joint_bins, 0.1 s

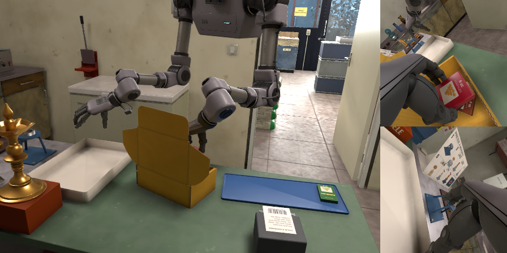R joints 6 -4 94 138 56 -164, 547 -252 147, 12 -48 -87, 95 -21 25, 96, tips 15 -12 123, 26 105 124, 5 106 125, -16 106 122, -40 102 103. L joints 3 8 104 46 -94 -69, 418 202 147, 1 -3 -100, -21 98 -4, 55, tips 15 -12 124, 24 -82 125, 5 -82 125, -12 -42 56, -28 -39 52. Torso joints 688. Base. Camera 1124 887 607, -67 -66 -35, -71 71 3

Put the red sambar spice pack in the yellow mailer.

128 128 128 128 128 128 255 128 128 128 128 128 128 128 128 128 128 128 128 128 128 128 132 123 114 121 134 118 105 128 128 128 128 128 128 128 128 128 128 128 128 128 128 128 128 128 128 128
